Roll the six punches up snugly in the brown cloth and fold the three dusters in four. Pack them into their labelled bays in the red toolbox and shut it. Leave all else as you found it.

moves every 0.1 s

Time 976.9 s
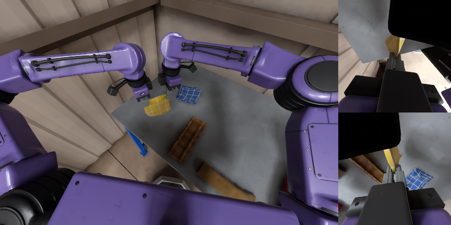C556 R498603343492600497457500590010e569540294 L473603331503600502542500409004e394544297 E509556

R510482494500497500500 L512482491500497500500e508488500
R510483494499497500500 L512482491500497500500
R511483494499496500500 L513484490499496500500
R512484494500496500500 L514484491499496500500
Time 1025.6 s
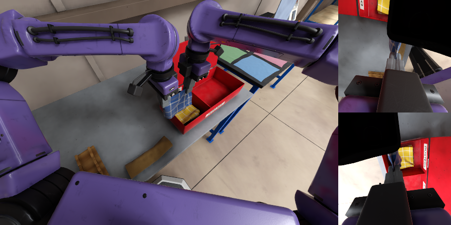C556 R517584334493600495440500580004e586530284 L495584317502600502560500420004e411528299 E509556

R503500508 L503500508
R505500512 L505500511
R507500516 L507500516
R508500520501500501500 L508499520501500500500
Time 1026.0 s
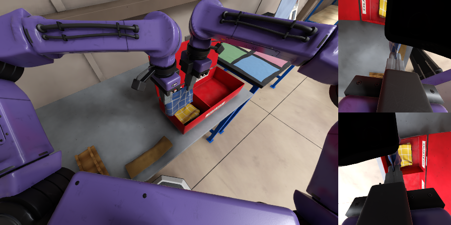C556 R518584339493600494440500580004e584531285 L496584322502600502560500420004e413528300 E509556

R508500523 L508499523
R508500524502499501500 L507500523502500501500e512503508
R507500525502500501500 L507500524502499501500e512504508
R506500526503500501500 L506500525503499502500e513504507
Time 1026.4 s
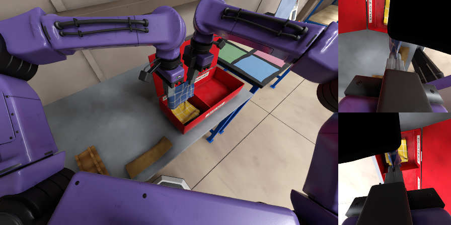C556 R521584348491600496439498579004e583533287 L499584331501600503561502421004e418529303 E509556

R506500526503500501500 L505500525503500502500
R505500526503500502500 L504500525503500502500
R504500525504500502500 L503500525503500502500
R502502525504500502500 L502501525504500502500
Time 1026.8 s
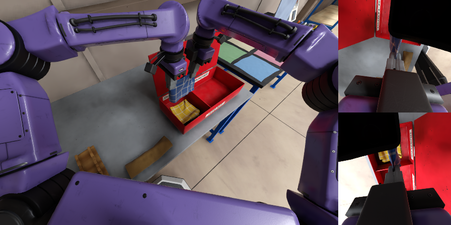C556 R523584357489599499439494579004e579536290 L501584340498600506561506421004e423530305 E509556

R501504524505500502500 L500505524504500502500
R499508523505500503500 L499508522505500503500
R498511521505500503500 L498511521505500503500e506508507
R498513519505500503500e499514507 L498513519505501503500
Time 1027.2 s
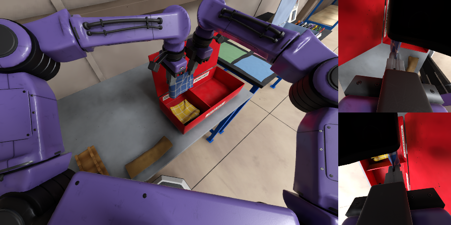C556 R522588366486599504439488578004e576540293 L500588349495599512561512422004e427531307 E509556

R498515516504501503500 L497516516504500503500
R497517513504501503500 L496517512504500503500
R497518509504500503500 L496517508504500503500
R497518506503500502500 L496517505
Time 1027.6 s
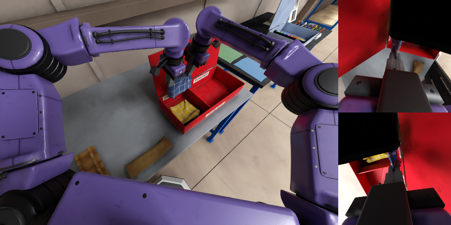C556 R521594370482598509440482578004e577544295 L499594353491598517560518422004e428534309 E509556

R497517504503500502500 L497517504502500502500
R497517503 L497517503502500501500
R498517503502500501500 L497518502502500501500
R498517502 L498518502e499509505
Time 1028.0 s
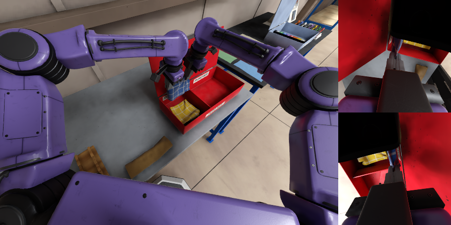C556 R520600371480597511440479577004e578547295 L498600354490598519560521423004e428536310 E509556

R499517502501500501500 L498517501501500501500e499509505
R499517501501500501500 L499516501
R500514501 L499514501
R500511501 L499512500
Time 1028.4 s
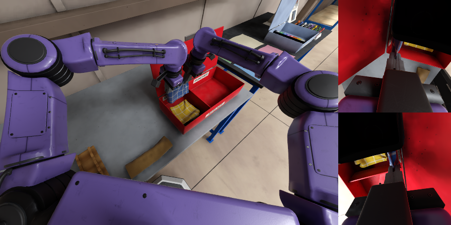C556 R520606372479597512440478577004e579550296 L498607355489598519560522423004e427539311 E509556

R500508500 L500507499
R500505500 L500504500
L500502500
hold
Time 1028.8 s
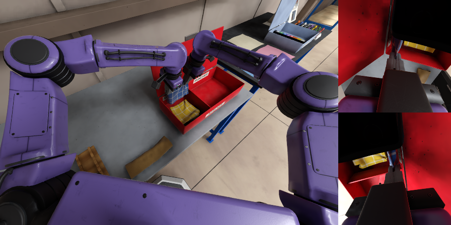C556 R520608372479597512440478577004e579550296 L498608355489598519560522423004e428540312 E509556

R500500500
hold
hold
hold
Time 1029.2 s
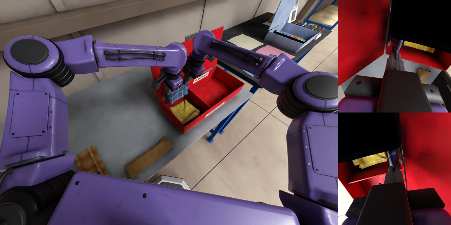C556 R520608372479597512440478577004e579550296 L498608355489598519560522423004e428540312 E509556

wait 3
R500501499 L500501499
R500502499 L500502499
R501505498 L500505497
R501507497 L500507496
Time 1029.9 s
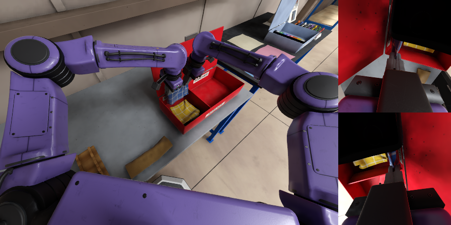C556 R520609371479597512440478577004e579551296 L498609354489597519560522423004e428540312 E509556

R501510495 L501510494
R502512494e509505498 L502512493
R504513492e511506498 L503513492
R505512492 L505513492
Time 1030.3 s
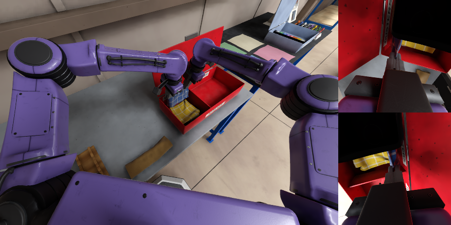C556 R521613369479597512440478577004e582552296 L498613352489597519560522423004e428541312 E509556

R507512491 L506512491
R507512491499500499500 L507511491
R508511490 L507510490499500499500e502506503
R507511490499500499500 L507510490
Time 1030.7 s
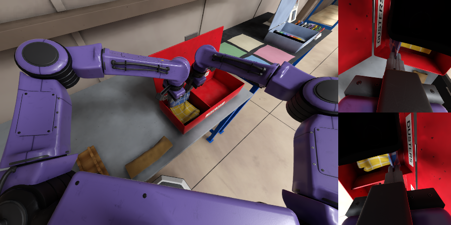C556 R523617366480597512440479577004e586553295 L501617349489598519560522423004e429542313 E509556

R508511490499500499500 L507511490
R507511491499500499500 L507511490499501499500
R508510491499500499500 L508511490
R508510490499500499500 L508510490499500499500
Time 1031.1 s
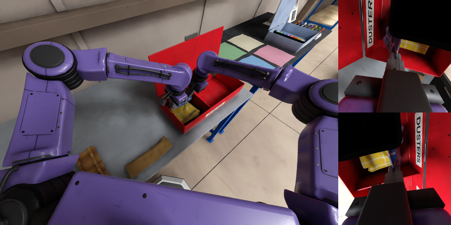C556 R526622362481598510440480577004e589553293 L504622345491598518560520422004e431544314 E509556

R508511490498500499500 L507511489498500499500
R508511490498500499500 L507511490498500499500
R507511490498500499500 L507511490498500498500
R507511491498500498500 L507511490498500498500
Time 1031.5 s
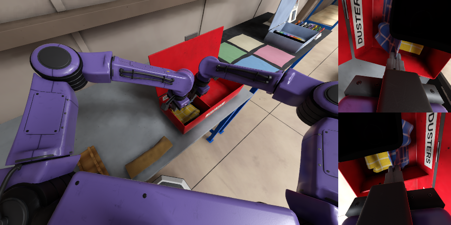C556 R529626358482598508440483578004e592553292 L507626341493599515560517422004e433546315 E509556

R508511491498501498500 L507511490498500498500e502508503
R508512490498501498500 L507511490498500498500e503509503
R508512490498500498500 L507512490497500498500e503509503
R507512491497500498500 L507511490497500498500e503508503
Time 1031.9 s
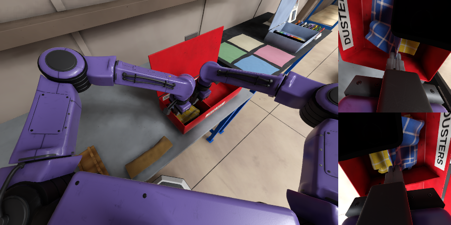C556 R532630355485599505440486578004e594554291 L509630338495599512561513421004e434548316 E509556

R507512491497500497500 L507512491497500498500
R507512491496500497500e502505500 L507512491497500497500
R507512491496500497500e502506500 L507512491496500497500
R507511491496500497500 L507511490495500497500
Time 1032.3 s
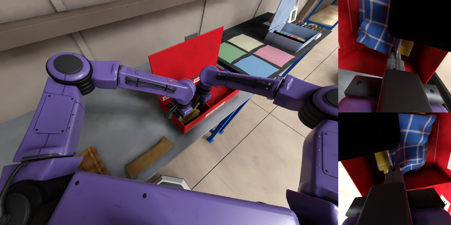C556 R534635352488599501439492579004e595556292 L512635334498600508561507421004e435552317 E509556

R507510492496500496500 L506509491495500496500
R506508493496500496500 L505508493496500496500
R504505495496500497500 L503506495497501497500
R502504496497500498500 L502504497498500498500
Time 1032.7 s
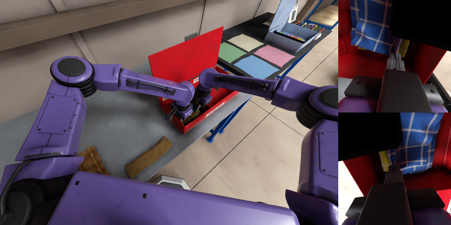C556 R536638349492600496439499579004e594556292 L514638332502600503561501421004e435555318 E509556

R501502498 L501502498498500499500
hold
hold
hold
R500500500500500500512 L500499500500500500512
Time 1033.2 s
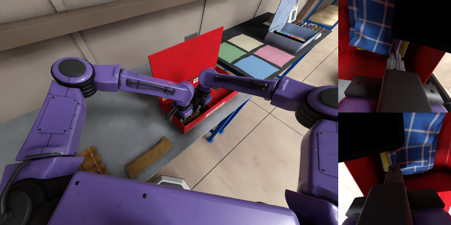C556 R536638349493600495439500579004e593557292 L514638332503600502561500421004e434555318 E509556

hold
hold
R500499500
L500500499
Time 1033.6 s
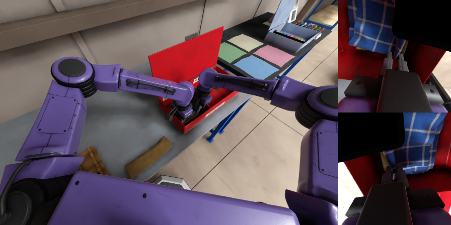C556 R536638349493600495439500579016e593557292 L514638332503600502561500421016e434555318 E509556

R500499499 L500499499
R501499499 L500499498
R501499498 L501499499
R501499498 L502499498
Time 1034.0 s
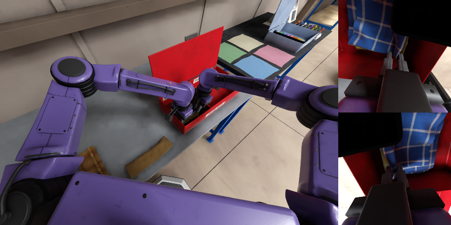C556 R537638349493600495439500579016e594556292 L514638331503600502561500421016e435555318 E509556

R502499497 L502499498
R503499496 L503499496
R504499495 L503499495
R504499494 L504499494
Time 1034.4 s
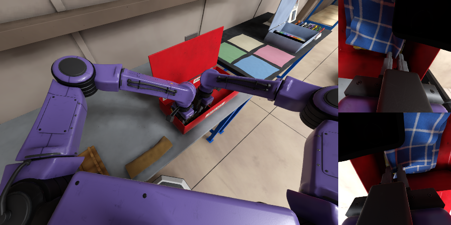C556 R538637347493600495439500579016e595556291 L515637330503600502561500421016e435554318 E509556

R505499494 L505499493
R505499494 L505499493
R505499494 L505499494
R505498494 L504498495
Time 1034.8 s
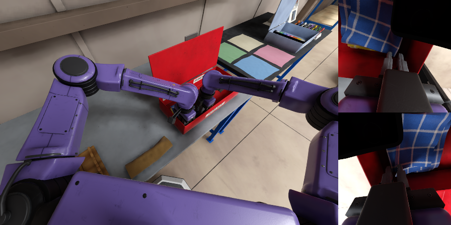C556 R539637345493600495439500579016e597555290 L517637328503600502561500421016e437554318 E509556

R504497494 L504497495
R503494496 L503494496e501500500
R502490498 L502489497
R501486499 L501486498
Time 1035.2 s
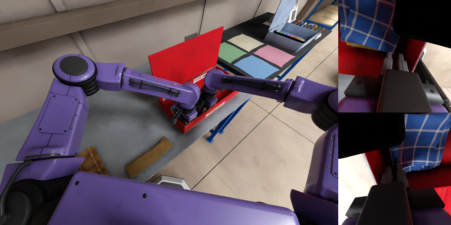C556 R541634344493600495439500579016e599553288 L518634326503600502561500421016e438553317 E509556

R500484499 L500484499
R499484499 L500485499
R500484500e501495498 L500484500
R500483500e501495498 L500483500
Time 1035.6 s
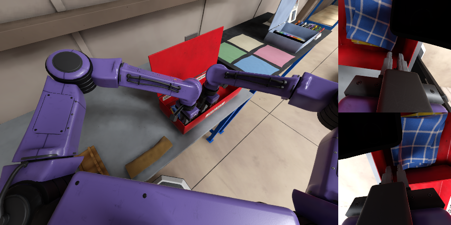C556 R541629343493600495439500579016e599551287 L518629326503600502561500421016e437550317 E509556

R500481500e501494497 L500481501
R499478501e498491498 L499478502
R498474503e496489498 L498474503
R497471506e494488499 L497471505
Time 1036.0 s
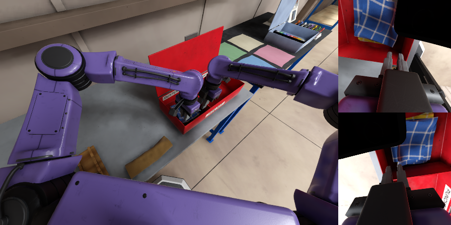C556 R540620344493600495439500579016e599547286 L518620327503600502561500421016e436546315 E509556

R496469507e493488500 L496470507
R495470508e492489501 L496470508
R495472508e491490501 L496472509
R496477507e491491501 L497476507
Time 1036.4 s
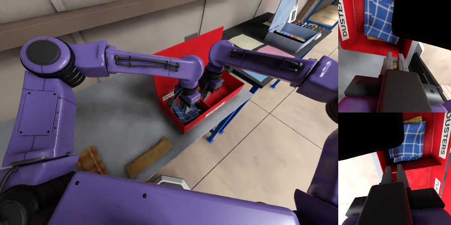C556 R539609347493600495439500579016e597543286 L517609330503600502561499421016e434541313 E509556

R498483505e493494501 L497483505
R499489503e496496501 L498489503
Re498499501
hold
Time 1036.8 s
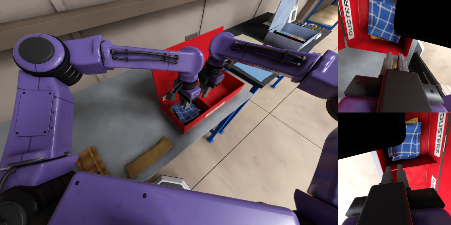C556 R538605348493600495439500579016e595541286 L516605331503600502561500421016e433539312 E509556

R500500500
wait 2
R500504500 L500504500
R500509500 L501509500
R501517500 L501518499
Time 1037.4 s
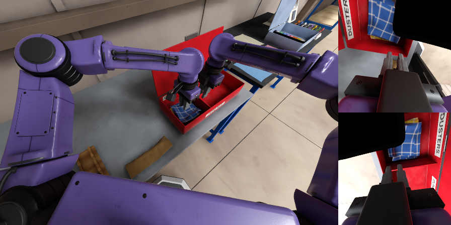C556 R538606348493600495439500579016e595542287 L516606331503600502561500421016e433540313 E509556

R501524499 L501524499e502513506
R501529499 L501529499
R501531499 L501531500
R501532499e502515505 L501532499
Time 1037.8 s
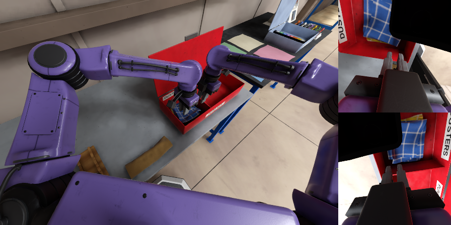C556 R539617348493600495439500579016e595546288 L516617331503600501561499421016e434545315 E509556

R501532499e502516505 L501532499
R502532498e503516504 L501531498
R502530498e502515504 L501529498
R502524498 L501524498
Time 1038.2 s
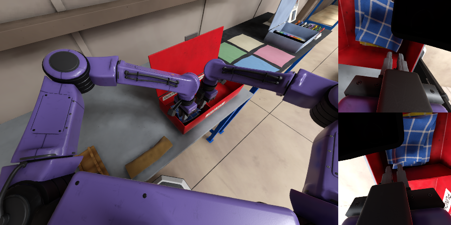C556 R539628347493600494439500579016e596551289 L517628330503600502561500421016e436550316 E509556

R501518499 L501518498
R501514498 L501514498
R501513498 L501513498e501508502
R501512498 L502513498e502509502
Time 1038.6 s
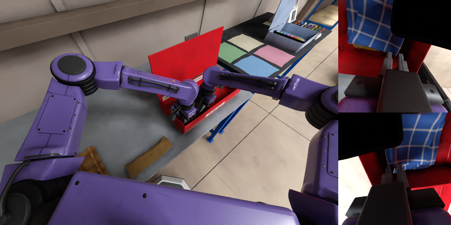C556 R539635347493600495439500579016e597554290 L517635330503600502561500421016e437553317 E509556

R502512498 L502512498e503508502
R502511498 L502510498e502505501
R502509498 L501508498e501504501
R501507497 L501508498e502504501
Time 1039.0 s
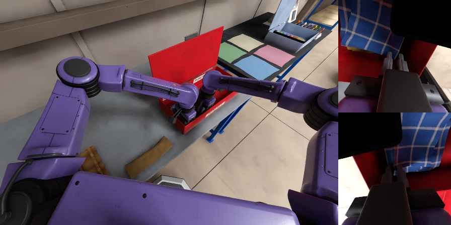C556 R540639346493600495439500579016e597556290 L518639329503600502561499421016e438555318 E509556

R501507497 L501507498e503504501
R501507497 L502507497e503504501
R502507498 L502507497
R502505498 L502505498
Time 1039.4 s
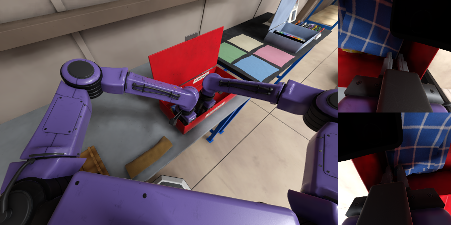C556 R541641345493600495439500579016e598557290 L519641328503600502561500421016e439557318 E509556

R501504499 L501504499
hold
hold
hold
hold
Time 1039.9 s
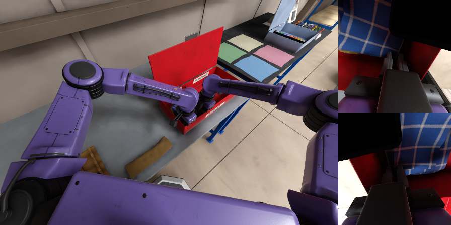C556 R541643345493600495439500579016e598558290 L519643328503600502561500421016e439558318 E509556

R500498500 L500498500
R500495500 L500495500
R500491500 L500491500
R500488499 L500488500
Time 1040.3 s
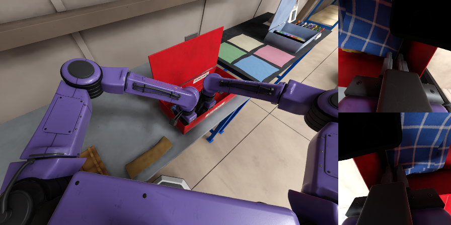C556 R541640345493600495439500579016e598557290 L519640328503600502561500421016e439557318 E509556

R500485499 L500485500
R500483500 L500483499
R500482500 L500482499e497492498
R500483500 L500482500e497493498
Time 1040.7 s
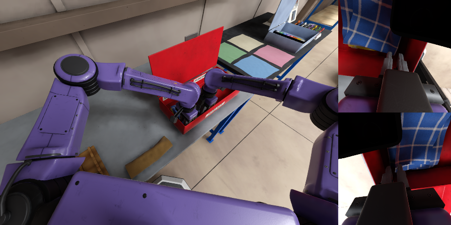C556 R541634345493600495439500579016e598553289 L519634328503600502561500421016e438553317 E509556

R500481500 L500481500e497493498
R500479500 L499479500
R499475501e500491497 L499475501
R498472502e499490497 L498472502
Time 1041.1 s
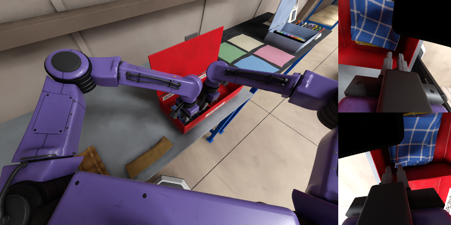C556 R541626345493600495439500579016e599550287 L519626328503600502561500421016e437549316 E509556

R497471503e497489498 L497471503
R496471504e495488499 L497471504
R496471504e494488499 L497471505
R496471505e494489499 L496472505
